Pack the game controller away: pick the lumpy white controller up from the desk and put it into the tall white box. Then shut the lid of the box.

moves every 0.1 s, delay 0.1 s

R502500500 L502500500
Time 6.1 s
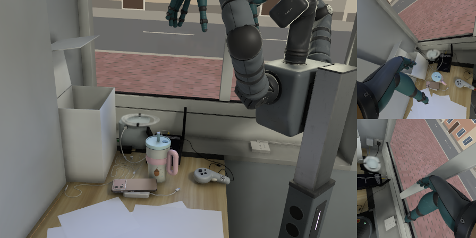C523 R571536586500600500437500578096t515488623i521606624m504606625r487607622l472604602e644519582 L511526495500600500563500422096t515512623i521394624m504394625r487393622l472396602e540527435

L501505502500502500500
L501513505499505499500
L500523509499508499500
L499534513499511498500
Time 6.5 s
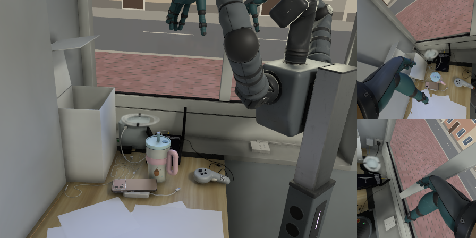C523 R571536586500600500437500578096t515488623i521606624m504606625r487607622l472604602e644519582 L511530497501600499559498419096t515512623i521394624m504394625r487393622l472396602e538528434

L499541516499513498500
L500545518499514498500
L501547518499514498500
L502548517499514497500
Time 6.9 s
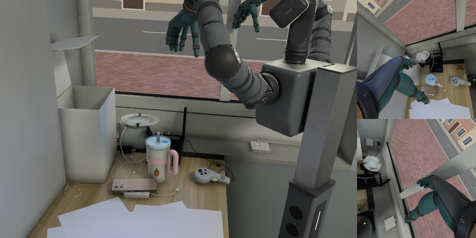C523 R571536586500600500437500578096t515488623i521606624m504606625r487607622l472604602e644519582 L509549504504600497541495409096t515512623i521394624m504394625r487393622l472396602e528538432

L503547517499514498500
L504547517499513498500e476532508
L505547518499513498500e478533509
L507547518499513499500e480531513
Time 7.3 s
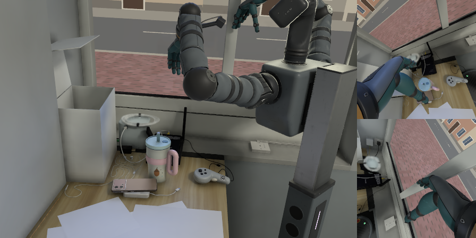C523 R571536586500600500437500578096t515488623i521606624m504606625r487607622l472604602e644519582 L510573513507600493519492402096t515512623i521394624m504394625r487393622l472396602e514556435

L509547517499513500500e489520508
L510547516499512500500
R502499499 L510547513500511500500
L510548510500510499500
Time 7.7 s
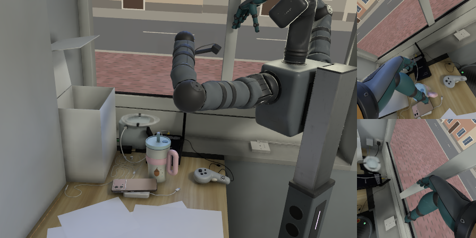C523 R571536586500600500437500578096t515488623i521606624m504606625r487607622l472604602e644519582 L514594520507599490500490400096t515512623i521394624m504394625r487393622l472396602e511562437

L510549506501510499500
L511549504502510500500
L512549501502509501500
L514549498502508500500
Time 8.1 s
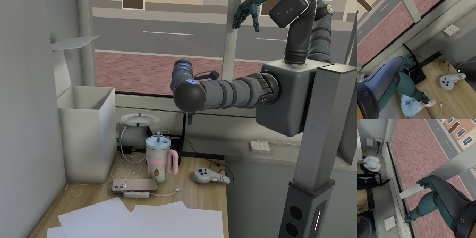C523 R571536586500600500437500578096t515488623i521606624m504606625r487607622l472604602e644519582 L518616523506599491484492402096t515512623i521394624m504394625r487393622l472396602e510562438

L515548495503508500500
L516547493504508501500
L517547492504508502500
L518547491503508502500
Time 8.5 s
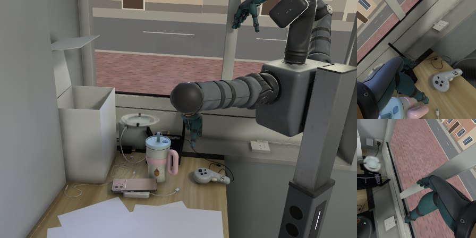C523 R571536586500600500437500578096t515488623i521606624m504606625r487607622l472604602e644519582 L524635521505600494474496404096t515512623i521394624m504394625r487393622l472396602e509563439

L518543489503507502500
L518538489504506502500
L516530491503504502500
L511520494502503502500
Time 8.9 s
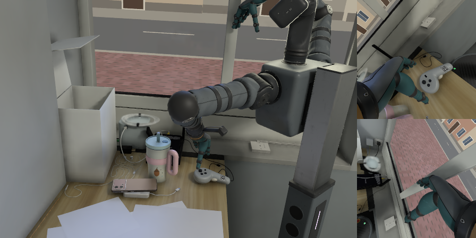C523 R571536586500600500437500578096t515488623i521606624m504606625r487607622l472604602e644519582 L532655517501600499464500407096t515512623i521394624m504394625r487393622l472396602e507572441

L506511496
L503504498500501501500
hold
hold
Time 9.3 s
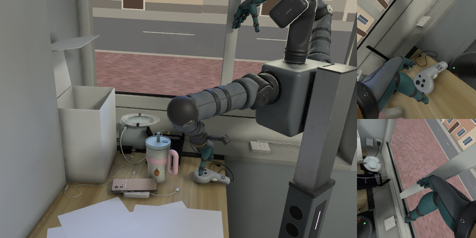C523 R571536586500600500437500578096t515488623i521606624m504606625r487607622l472604602e644519582 L534658516500600500462500408096t515512623i521394624m504394625r487393622l472396602e507574441

hold
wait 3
L501507500t500498501i500503501m500503500r500503500l500502501
L501515500t500491502i500504501
L502520499t500499500i500501500m500502500l500501500
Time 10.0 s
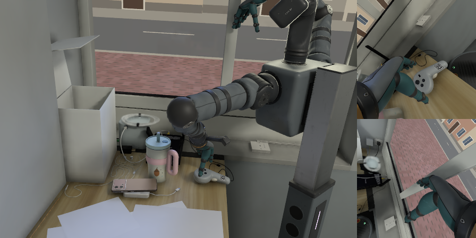C523 R571536586500600500437500578096t515488623i521606624m504606625r487607622l472604602e644519582 L534661516500600500462500408096t515509624i521397625m504396625r488396622l472397603e506576442

L501523499t500501500i500499500
L501520500i500499500l500501501
L501514500l501502501
L501507500l500501501
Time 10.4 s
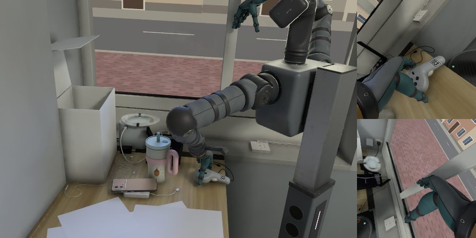C523 R571536586500600500437500578096t515488623i521606624m504606625r487607622l472604602e644519582 L534669516500600500462500408096t515510624i521396625m504396625r488396622l472398603e506582443

Ll500499500
hold
hold
Lt500494500i500504500m500505500r500505500l500503502
Ll500504502
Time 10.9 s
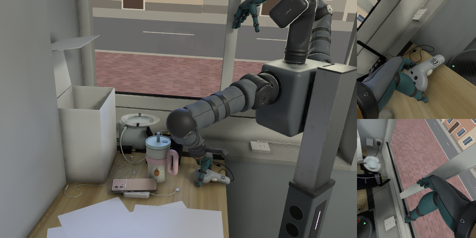C523 R571536586500600500437500578096t515488623i521606624m504606625r487607622l472604602e644519582 L534670516500600500462500408096t515510624i521397625m504396625r488396622l472399604e506583443

Lt500494500i500505500m500505500r500505500l500504502
Lt500494500i500505500m500505500r500505500
Lt500493500i500505500m500505500r500505500l500503501
Lt500494500i500505500m500505500r500505500l500504502
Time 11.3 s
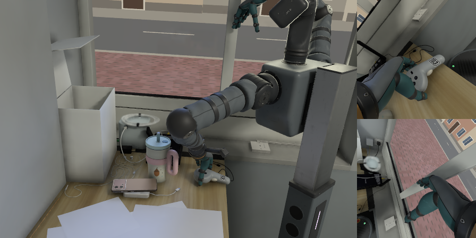C523 R571536586500600500437500578096t515488623i521606624m504606625r487607622l472604602e644519582 L534670516500600500462500408083t515502624i521404625m504403625r488403622l472403606e506583443

Lt500499500i501500500m500505500r500505500l500502501
Li500500501m500505500r500505500l500504502
Lm500505500r500505500
Lt500491501i499504500m500501500l500503501
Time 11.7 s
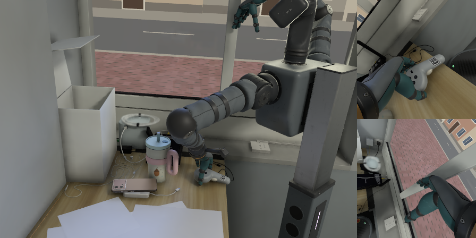C523 R571536586500600500437500578096t515488623i521606624m504606625r487607622l472604602e644519582 L534670516500600500462500408078t515500624i521404626m504409625r488410622l472408608e506583443

Lt501475500i499513501m500505500
Lt502460495i500520500m500509499
Lt502457493i500523500m500512499
Li500525500m500514499r500501500l500501500
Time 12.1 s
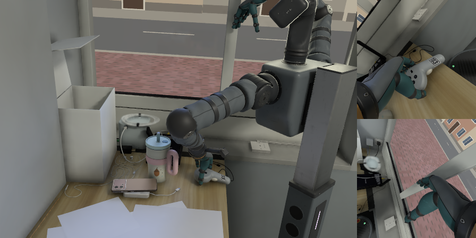C523 R571536586500600500437500578096t515488623i521606624m504606625r487607622l472604602e644519582 L534670516500600500462500408073t515495625i521405626m504409625r488412622l472410609e506583443

L501496499i499526499m500515498r500506500
L501489499
L501481500r500506500
L502475500
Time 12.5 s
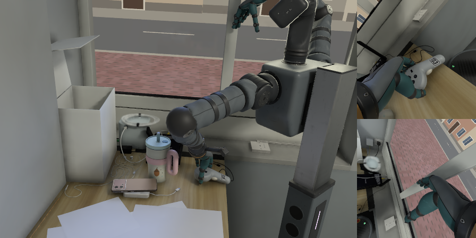C523 R571536586500600500437500578096t515488623i521606624m504606625r487607622l472604602e644519582 L533667516500600500462500408072t515494625i521406625m504409625r487414622l472411609e506580443

L502476500
L502482500
L502489500r501503500
hold
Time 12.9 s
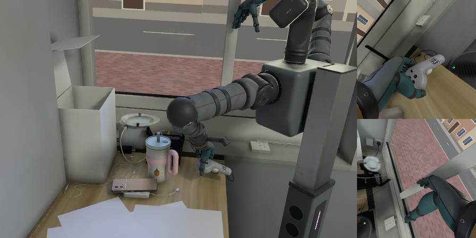C523 R571536586500600500437500578096t515488623i521606624m504606625r487607622l472604602e644519582 L534659516500600500462500408072t515494625i521406625m504409625r487414622l472411609e507574442

L501498499
Lr500505500
hold
L500496503500499500500
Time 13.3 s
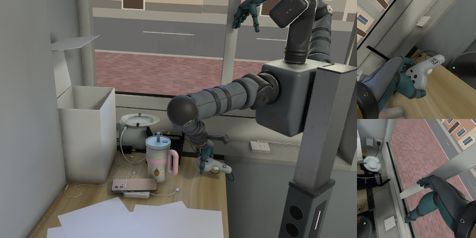C523 R571536586500600500437500578096t515488623i521606624m504606625r487607622l472604602e644519582 L534658516500600500462500408072t515494625i521406625m504409625r487414622l472411609e507573441

L496491509501497500500
L491483517502495500500r501503500
L486475525502492500500
L482469529503491501500
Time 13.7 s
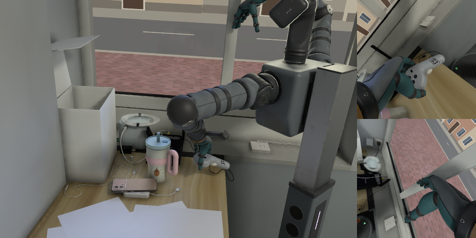C523 R571536586500600500437500578096t515488623i521606624m504606625r487607622l472604602e644519582 L530652521500600502467502405072t515494625i521406625m504409625r487414622l472411609e506573442

L479466530504490501500r500505500
R502500499 L477464529504489500500
L475463528503489500500
L473463526503489501500
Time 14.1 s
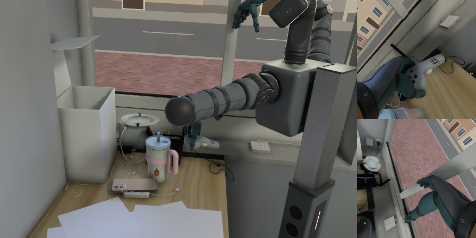C523 R571536586500600500437500578096t515488623i521606624m504606625r487607622l472604602e644519582 L519637534499600506483506402072t515495625i521406625m504409625r487414622l472411609e505576444

L470464522504488501500r501503500
L467465518504488501500
L464466514503488501500
L461468510502487501500r500505500
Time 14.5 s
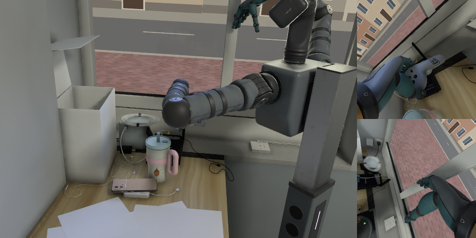C523 R571536586500600500437500578096t515488623i521606624m504606625r487607622l472604602e644519582 L505622543496599511500511401072t515494625i521406625m504409625r488414622l472411609e503578448

L459469506502487501500
L458471502503487501500
L457472499502487501500
L455473496502487501500i500526500r501503500e496498508
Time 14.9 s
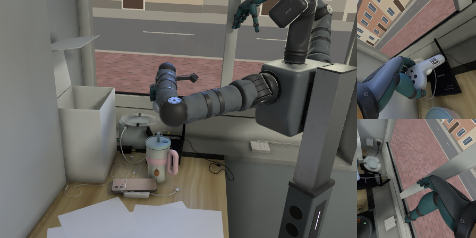C523 R571536586500600500437500578096t515488623i521606624m504606625r487607622l472604602e644519582 L488610545493599513518514403072t515495625i521406625m504409625r487414622l472411609e502578450

L455475495502488501500
L455476493502487501500
L455476492502487501500r500505499
L455478491502487501500
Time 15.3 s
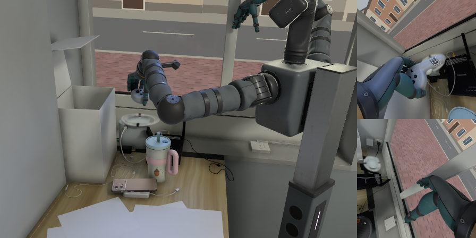C523 R570536586500600500437500578096t515488623i521606624m504606625r487607622l472604602e644519582 L464598542490599514539517409072t515494625i521406625m504409625r488414622l472411609e499578455

L454480490501486501500
L453482489501486501500r500502500
L452485489501486501500
L452490487501485501500
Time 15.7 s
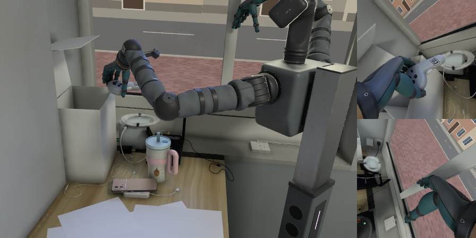C523 R571536586500600500437500578096t515488623i521606624m504606625r487607622l472604602e644519582 L443590537487598513556518419072t515494625i521406625m504409625r487414621l472411609e496578464

L452496486500485500500r501504500
L455507485497485499500
L463523486494486497500
L475537487491490496500
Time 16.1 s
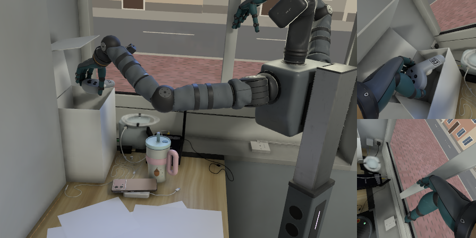C523 R571536586500600500437500578096t515488623i521606624m504606625r487607622l472604602e644519582 L425590531487599509571516432072t515494625i521406625m504409625r488414621l472411609e494576473

L488546490489494495500
L496548492488497495500
L499547493489499496500
L501542493491500497500
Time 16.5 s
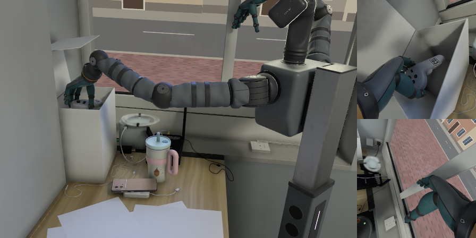C523 R570536586500600500437500578096t515488623i521606624m504606625r487607622l472604602e644519582 L417609525496600493579499439072t515494625i521405625m504409625r488414621l472411609e494577481

L501537493492500498500
L501532493494499499500
L502528494494500499500
L502523494495500500500
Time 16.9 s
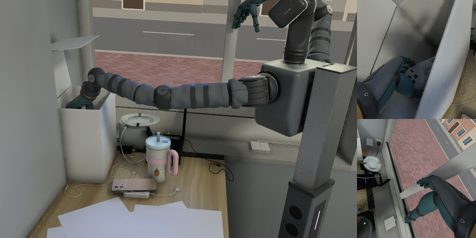C523 R571536586500600500437500578096t515488623i521606624m504606625r487607622l472604602e645519582 L417627522501598481579488440072t515494625i521405625m504409625r488414621l472411609e494581486

L503517496496500500500
L504511496t503460492i498527499r500504500
L504504499
hold
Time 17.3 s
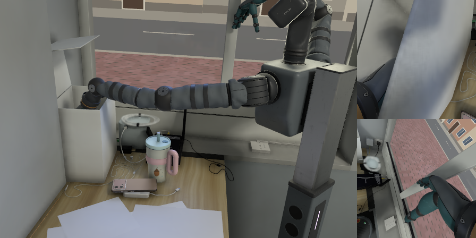C523 R571536586500600500437500578096t515488623i521606624m504606625r487607622l472604602e645519582 L417635520502597475579483441072t515494625i521405625m504409625r488414621l472411609e495583489

hold
Lm501514499r500502500
hold
Lt501470496i500520500m501510499
Lt500490500i500507501m500504500r500501500
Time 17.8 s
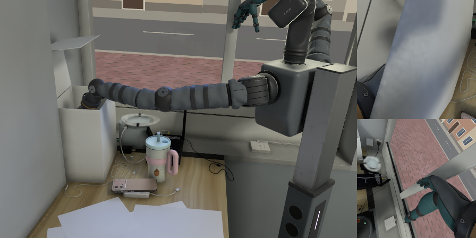C523 R571536586500600500437500578096t515488623i521606624m504606625r487607622l472604602e644519582 L417636520502597475579484441072t516495624i520406625m504409625r487414621l472411609e495583489

Lt500501500i500499500m500499500r500499500
Lt500501500i499498500l500498500
Lt500501500i499498500m500498500r500498500l500497500
Lt500501500i500498500m500498500r500497500l500497499
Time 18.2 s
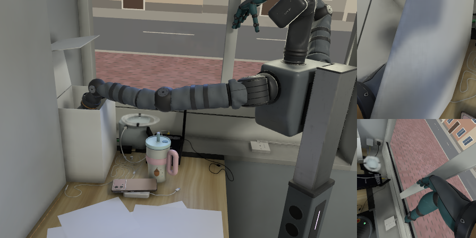C523 R571536586500600500437500578096t515488623i521606624m504606625r487607622l472604602e644519582 L417636520501597475579484441076t516497624i520403625m504408625r487413621l472409609e495583489

Lt500506500i500495500m500494500r500492500l500495498
Lt500511500i501492499m500490500r500488500l500492497
Lt500509500i501495499m500493500r500490500l500492497
Lt500504500i501499500m500498500l500495497
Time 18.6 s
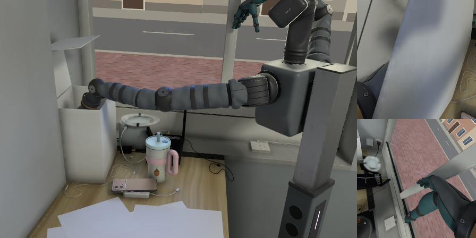C523 R571536586500600500437500578096t515488623i521606624m504606625r487607622l472604602e644519582 L417636520501597475579484441095t515508624i521396624m504399625r487401622l472403606e495583489

L503498499t500499500i500502501
L502490501500499501500i500504501l500498499
L501479503501498503500l500501501
L501466506503497505500
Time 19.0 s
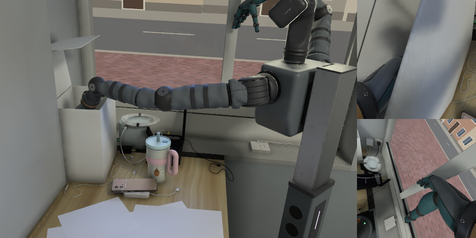C523 R570536586500600500437500578096t515488623i521606624m504606625r487607622l472604602e644519582 L417633521501597476580485441092t516506624i521399626m504399625r487400622l472399604e495582489

L502457507504496506500l500500501e498490487
L504450507505496508500e496488486
L506448506505495509500e498489486
L511447505506494511500
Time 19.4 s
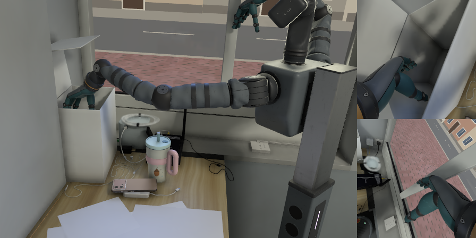C523 R571536586500600500437500578096t515488623i521606624m504606625r487607622l472604602e644519582 L416611524489598482585499447092t516506624i521400625m504399625r487400622l472401605e494578480

L517448504506494512500
L524451502507494512500
L531455500507494513500
L536458497508494514500
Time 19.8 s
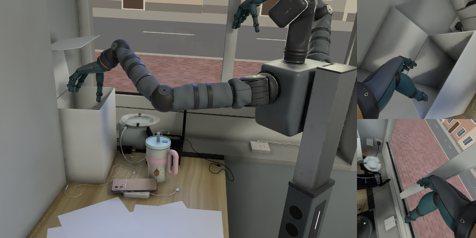C523 R571536586500600500437501578096t515488623i521606624m504606625r487607622l472604602e644519582 L425589526471595489587521456092t516506624i521400625m504399625r487400622l472401605e495576469

L538460495509494514500
L537461492509495514500
L533460489509495514500
L525460487509495514500
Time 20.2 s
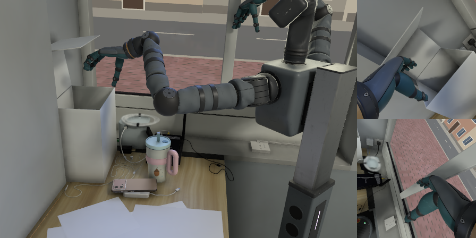C523 R571536586500600500437501578096t515488623i521606624m504606625r487607622l472604602e644519582 L438573524453588497583544466092t516506624i521400625m504399625r487400622l472401605e497574461

L515460486509495514500
L501461486510496514500
L489463486510496514500
L481467486510496513500
